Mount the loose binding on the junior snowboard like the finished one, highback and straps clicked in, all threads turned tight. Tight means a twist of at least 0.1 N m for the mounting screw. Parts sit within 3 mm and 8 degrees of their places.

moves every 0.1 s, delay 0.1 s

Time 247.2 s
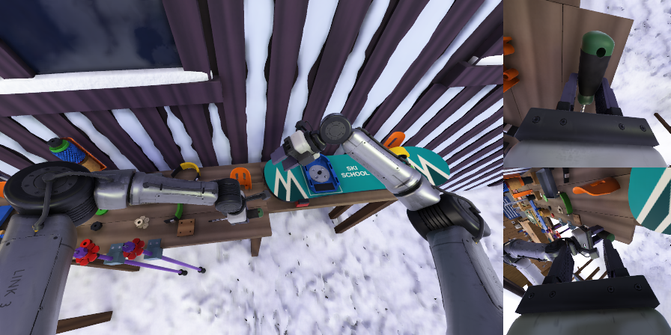C555 R522606331429570491569572508050e613597283 L493653302516599502508500400031e415571286 E494555

L498520494
L499512498
hold
hold
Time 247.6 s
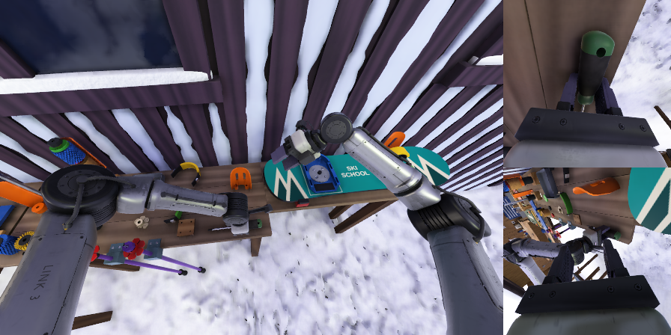C555 R522606331429570491569572508050e614597283 L493663298507600501508500400031e419575288 E494555

hold
R500500499500500500477 L500502500500500500519
hold
hold
hold
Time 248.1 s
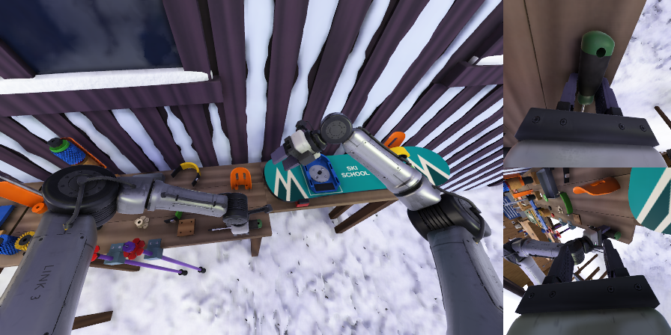C555 R522606331429570491569572508050e614597283 L493663298507600501508501400031e419576288 E494555

hold
hold
hold
hold
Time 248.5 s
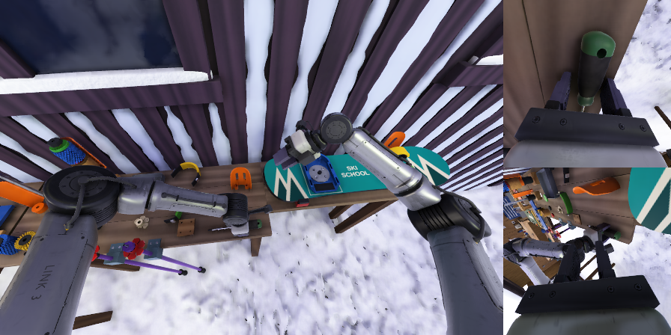C555 R522606331429570491569572508027e614597283 L493663298507600501508500400050e420576288 E494555

R498500498499502499500 L500496500
R495500493496505496500 L500492500
R488501486492510492500 L500484500
R480501478488516488500e498496504 L500476500e498481500
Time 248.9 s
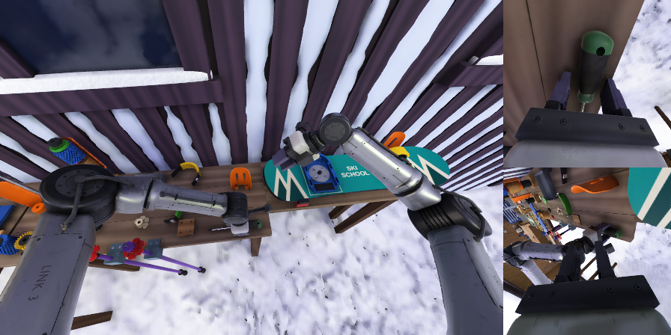C555 R521606329430571491571570504027e613596283 L493662298507600501508500400050e419575288 E494555

R473502479485522485500e485487514 L496469503499498501500
R469501487485525484500 L488467509499494501500
R467501499485526483500 L476474519499487501500
R467502507486527484500 L462487529499479501500
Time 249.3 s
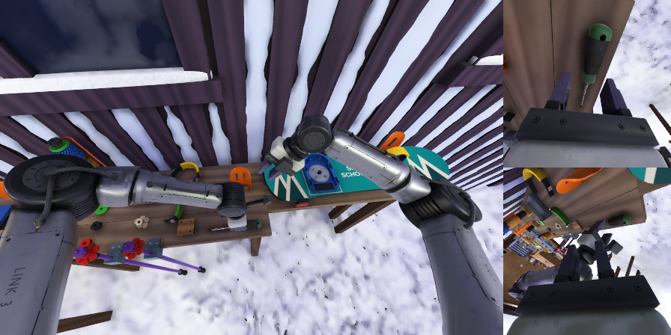C555 R510606322445584495580550466027e607592289 L490649301506600501514500401050e416566287 E494555

R468504513488529484500 L454497535499475501500
R471507515490529484500 L452500537499473502500
R475513518491529484500 L453501537499473502500e480498490
R480519520492530485500 L453500537499473501500
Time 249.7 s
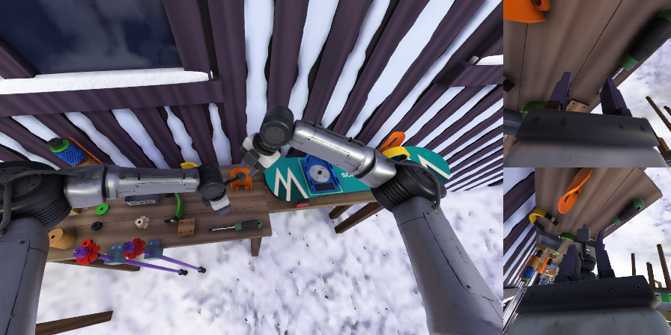C555 R497609327465594498566524429027e590586298 L472647315504600501548499412050e405565282 E494555

R485526522494531485500 L453500537499474501500
R490531523495531485500 L453500536499474502500
R493536525496531485500 L453501537499474502500
R494537526497530486500e463502502 L453500537499475502500e495504499
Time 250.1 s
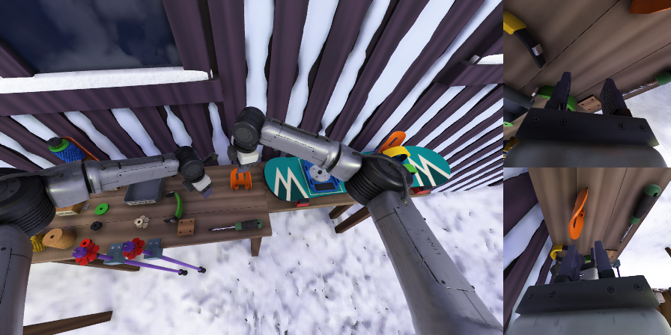C555 R492618335483599500537507407027e573584302 L454647328502600500574499433050e398565279 E494555

R495535521498524488500 L460504531500480501500e500506501
R497528512500515493500 L474511520500487501500
R500520504500507497500 L488514510500493501500
R502510500
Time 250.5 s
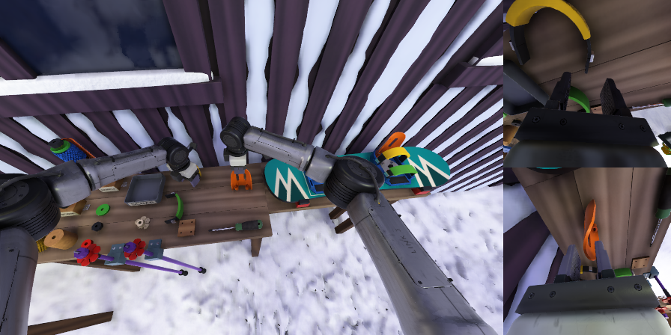C554 R490634344500600500503500400027e560586302 L437650341500600499591499459050e398569278 E494555

hold
hold
hold
hold
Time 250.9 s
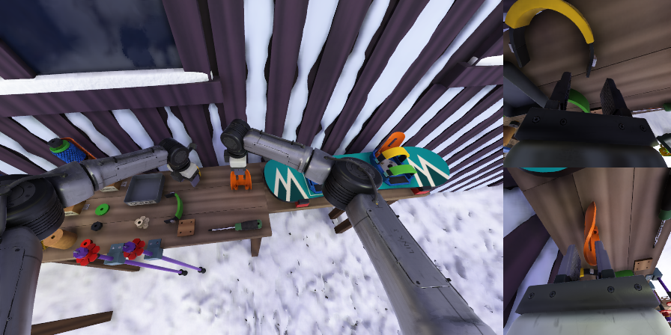C555 R490635344500600500502500400027e560588302 L437651342500600500591500459050e399570279 E494555

R500500500
L500500500
hold
hold
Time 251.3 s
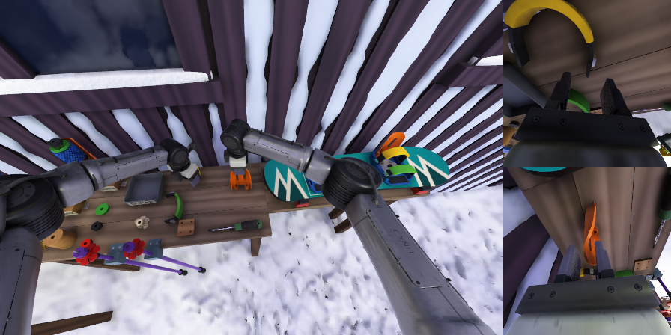C555 R490635344500600500502500400027e560588302 L437651342500600500591500459050e398570279 E494555

R500505500 L500505499500500500476
R501511500500499500500 L500511499
R501518500 L501518499
R501520501 L501520499
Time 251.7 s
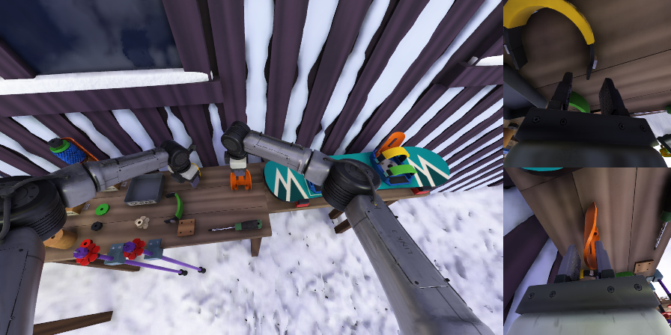C555 R490637344500600500503500400027e560589301 L437653342500600500591500459046e399572279 E494555

R501519500 L500518500
R500515500 L499514500501500500500
R500511500 L500510500
R500507501 L500507500
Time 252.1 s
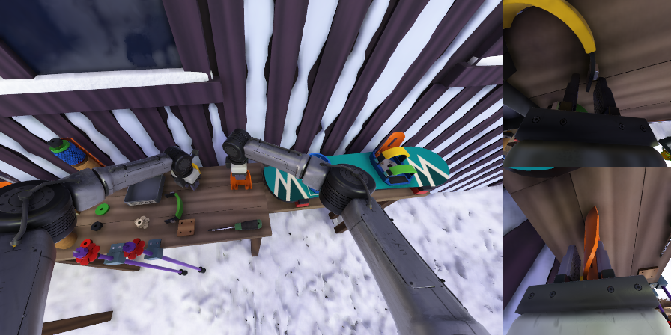C555 R490645344500600500503500400027e559593300 L437661341500600500591500459026e400576279 E494555

R500504500 L500504501
hold
R500500500
hold
R500500500500500500473 L501500500500500500474
R500500500
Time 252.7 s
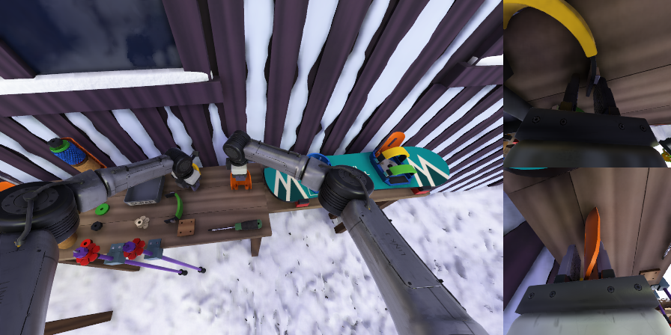C555 R490646344500600500503500400027e559594300 L437663342500600500591500459026e400578280 E494555

hold
hold
hold
hold
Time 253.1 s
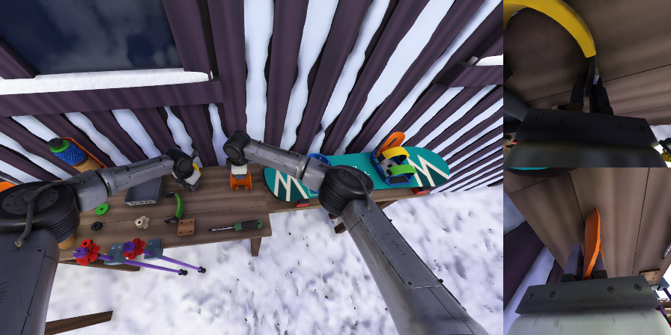C555 R490646344500600500503500400013e559594300 L437663342500600500591500459013e400578280 E494555

hold
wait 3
R500495500
R501488500
R502478501
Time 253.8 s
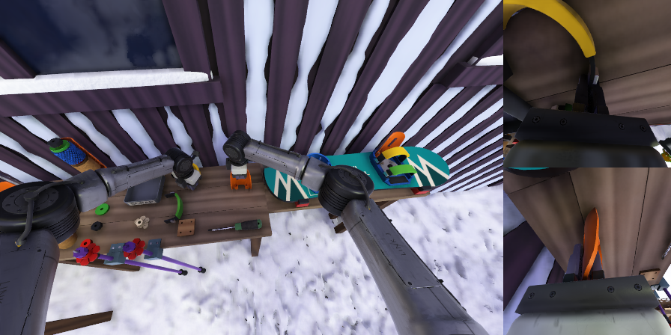C555 R490646344500600500503500400009e559593300 L437663342500600500591500459004e400578280 E494555

R505471502
R512462505500499500500 L500500500
R521459507
R532464511500499500500
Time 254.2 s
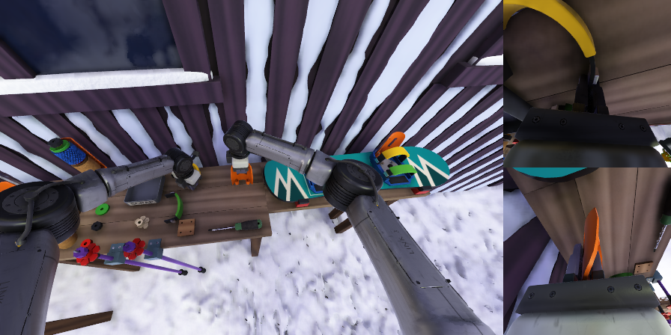C555 R492634345500600500504500400009e562588302 L437663342500600500591500459004e400578280 E494555

R540474513500499500500e531485501
R547486516e534488499
R552495518500499499500
R555500518500498499500
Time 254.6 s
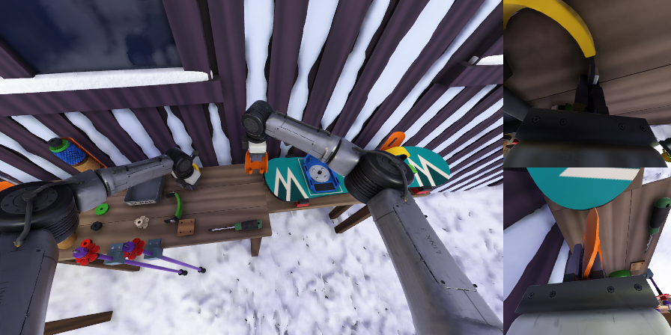C555 R505623349500600500505500400009e574581302 L437662342500600501591500459004e400577280 E494555

R556501519
R555500519500499500500
R555500519500499500500
R555500519500499500500
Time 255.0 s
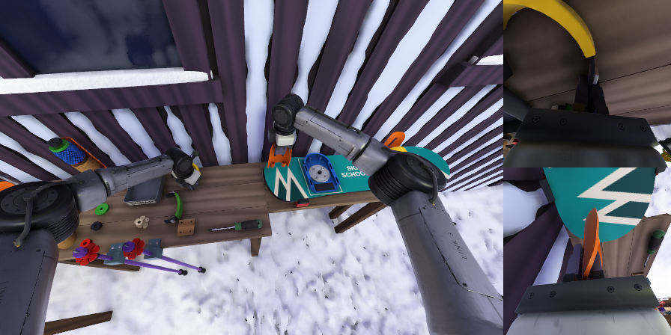C555 R531622358500600500507500400009e587581299 L437662341500600500591500459004e400577280 E494555

R555500519500499500500e522495493
R555500519500499500500e519493494
R554500519
R551502517500499500500
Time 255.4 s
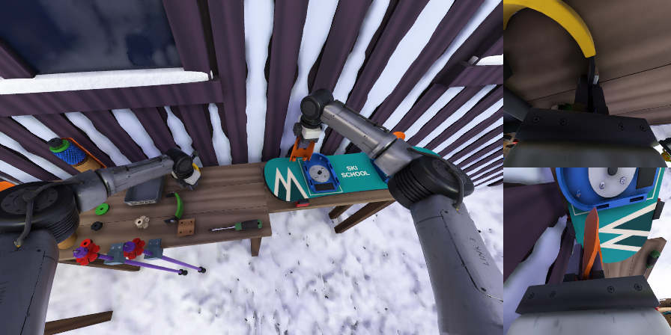C555 R554623366500600500509500400009e597579296 L437662341500600500591500459004e400578280 E494555

R545503515
R528507510
R510510505
R500508501501499499500
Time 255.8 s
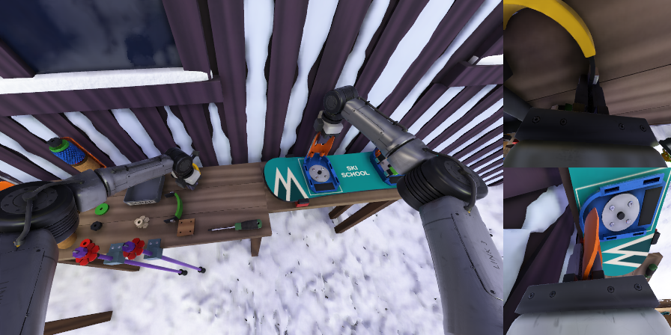C555 R571624371500600499510500400009e600579295 L437662342500600500591500459004e400577280 E494555

hold
R500500500500500500500
hold
hold
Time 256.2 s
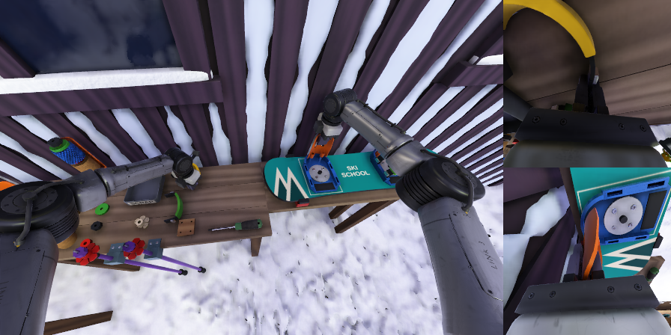C555 R572626372500600500510500401009e600580295 L437662341500600500591500459004e400577280 E494555

hold
hold
R500500499 L500494500e500494501
R501502499 L500488499e498489500
R501503499500500501500 L504479498501503498500e494485498
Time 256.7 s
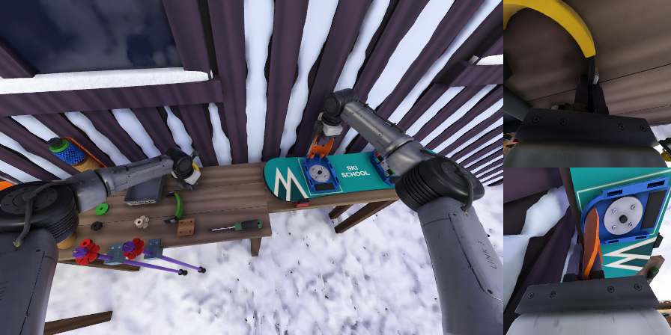C555 R572626372500600500510500401009e600580295 L437662341500600500591500459004e400577280 E494555

R501503500 L511474494503507495500
R500504500 L525472487507514490500
R500505500 L538474479511522485500
R500506499 L547475474513527482500
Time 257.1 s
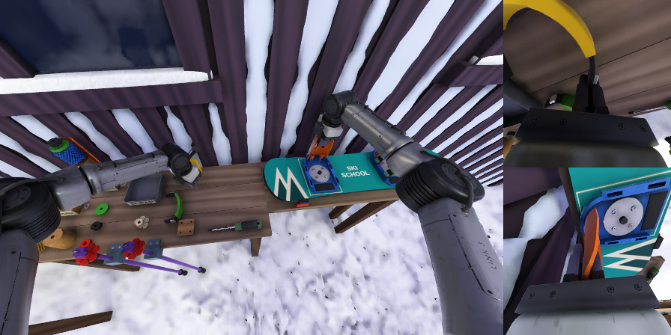C555 R572628372499600500510500401009e600581294 L443652339507600505586496450004e395571277 E494555

R500506500 L551475472514529481500e481499486
R500506500 L553474471515529480500e483503487
R500505500e500502500 L552474470515530479500e488508489
L552474469514530479500e491514492
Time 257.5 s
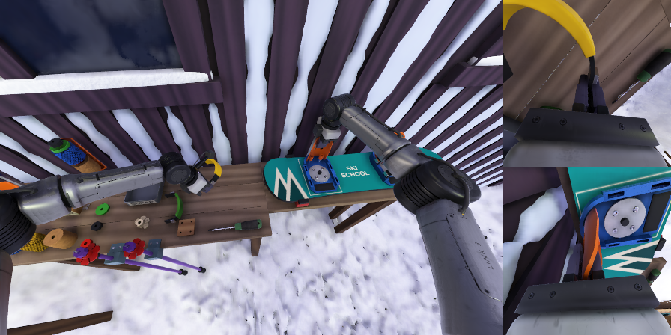C555 R572630372499600500510500401009e600582294 L463641328537592515558490419004e387570271 E494555

R500499500 L551474470514529480500e498516497
L548485476512524483500e503520501
L542496482509518487500e510521506
L532506491505510493500
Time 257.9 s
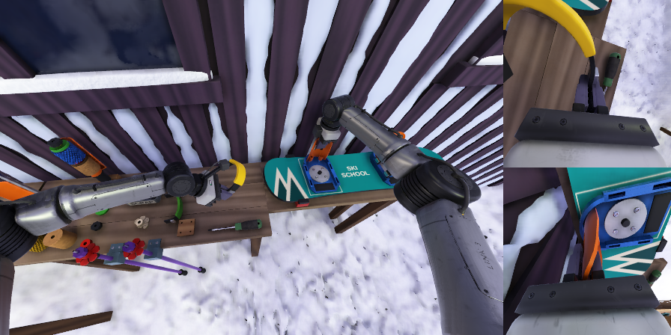C555 R572631371499600500510500401009e600582294 L483632316565575511520497402004e386576270 E494555

L521512498
L509509501
R500500500 L502504500500500500500
hold
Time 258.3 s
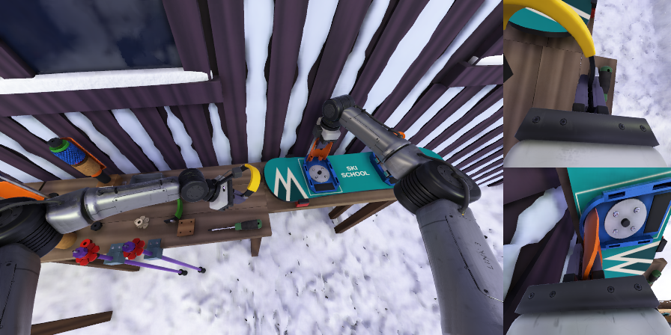C555 R572631371499600500510500401009e600582294 L493635313570571508511500401004e391581273 E494555

hold
hold
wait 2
R500503500
R500506500
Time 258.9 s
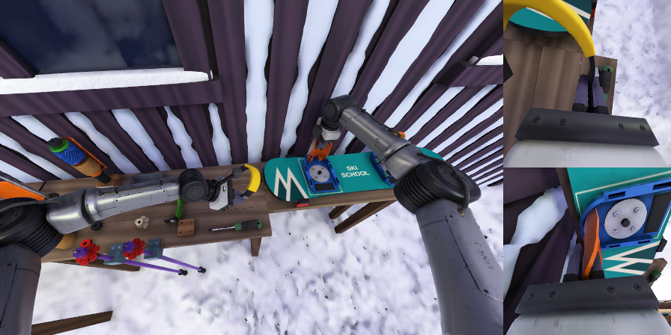C555 R572631371499600500510500401009e600582294 L493635313570571508511500401004e391581273 E494555

R500508500
R500509500
R500509500
R500509500
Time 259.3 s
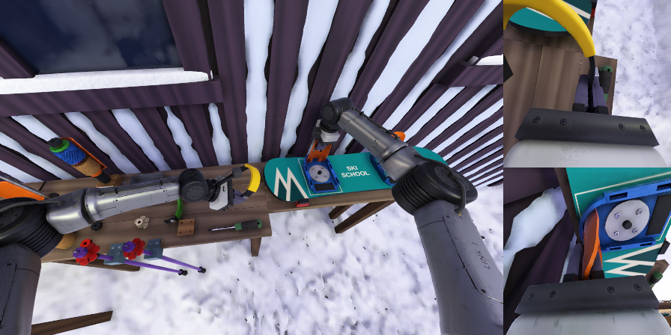C555 R572634371499600500510500401009e600584294 L493635313570571508511500401004e391581273 E494555

R500511499 L500500500
R500514499
R500514499
R500515499
